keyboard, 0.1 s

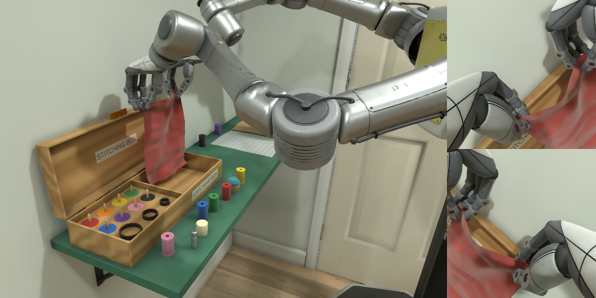R -131 233 950, -17 99 4, -96 -17 23, 0, tips 18 48 132, 25 60 135, 6 59 134, -11 57 131. L -192 231 820, -14 99 10, 78 17 -60, 0, tips 18 -48 132, 24 -63 135, 6 -59 135, -11 -58 131. Base. Camera 498, 1 39 92, 100 -3 0

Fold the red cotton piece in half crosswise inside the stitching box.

-
